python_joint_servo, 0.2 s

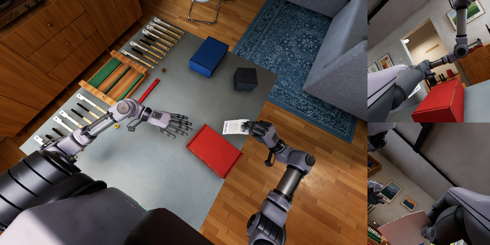R joints 20 16 75 122 -87 -85, 502 -108 931, 9 94 -34, 3 34 94, 0, tips 15 43 123, 21 54 125, 5 53 125, -12 43 56, -28 40 51. L joints -20 40 129 103 -60 -57, 306 152 894, 1 -62 -78, -30 75 -60, 28, tips 56 -103 74, 30 -140 101, 5 -153 102, -20 -145 98, -44 -122 85. Torso joints 598. Base. Camera 204 28 1523, 26 17 -95, 55 -84 0
right.servo_j([0.344, 0.273, 1.314, 2.121, -1.516, -1.485])
right.gripper.move(0.000)
right.move_thumb(0.015, 0.043, 0.123)
right.move_index(0.021, 0.054, 0.125)
right.move_middle(0.005, 0.053, 0.125)
right.move_ring(-0.012, 0.043, 0.056)
right.move_little(-0.028, 0.040, 0.051)
left.servo_j([-0.348, 0.703, 2.254, 1.798, -1.043, -0.989])
left.gripper.move(0.028)
left.move_thumb(0.056, -0.103, 0.074)
left.move_index(0.030, -0.140, 0.101)
left.move_middle(0.005, -0.153, 0.102)
left.move_ring(-0.020, -0.145, 0.098)
left.move_little(-0.044, -0.122, 0.085)
torso.move(0.598)
base.move(0.000, 0.000, 0.000)

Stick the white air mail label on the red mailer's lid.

right.move_thumb(0.016, 0.053, 0.119)
right.move_index(0.020, 0.047, 0.123)
right.move_middle(0.005, 0.048, 0.123)
left.move_thumb(0.055, -0.104, 0.074)
left.move_index(0.030, -0.144, 0.097)
left.move_middle(0.005, -0.154, 0.102)
left.move_ring(-0.020, -0.144, 0.098)
